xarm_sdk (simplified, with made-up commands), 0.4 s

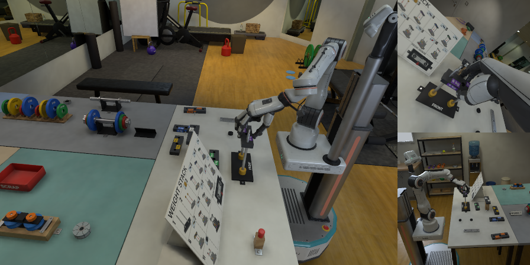R 410 306 198, 13 -7 -99, 99 -3 14, 44, tips 28 57 176, 42 122 181, 9 123 179, -14 53 84, -30 54 77. Base. Camera 580 1229 807, 6 -83 -56, -100 -9 3
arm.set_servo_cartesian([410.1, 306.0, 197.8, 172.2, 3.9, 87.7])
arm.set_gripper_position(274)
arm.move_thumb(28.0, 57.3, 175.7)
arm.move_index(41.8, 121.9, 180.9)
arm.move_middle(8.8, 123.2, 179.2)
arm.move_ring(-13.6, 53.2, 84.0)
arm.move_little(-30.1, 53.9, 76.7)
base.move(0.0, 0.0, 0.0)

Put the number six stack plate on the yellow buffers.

arm.set_servo_cartesian([409.7, 306.2, 133.3, 171.3, 4.0, 87.6])
arm.set_gripper_position(181)
arm.move_thumb(29.4, 84.4, 163.8)
arm.move_index(40.5, 105.9, 180.8)
arm.move_middle(7.9, 108.5, 176.9)
arm.move_ring(-14.3, 53.6, 83.1)
arm.move_little(-29.3, 54.1, 77.6)
base.move(0.0, 0.1, 0.0)
